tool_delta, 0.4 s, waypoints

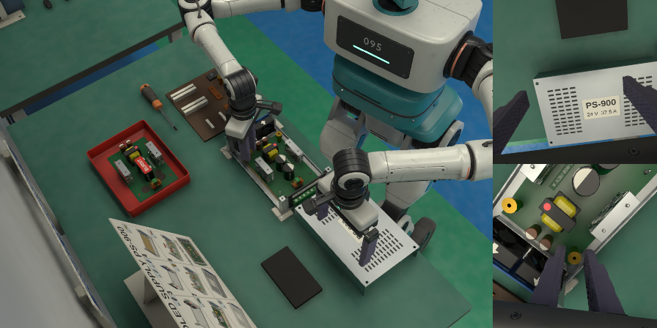R -89 1215 904, 0 100 0, -39 0 -92, 26. L 123 1099 576, 0 100 0, -57 0 82, 128. Base. Camera 1267, -6 81 58, 100 8 0

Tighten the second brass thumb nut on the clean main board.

R500500500500500389505 L500500500
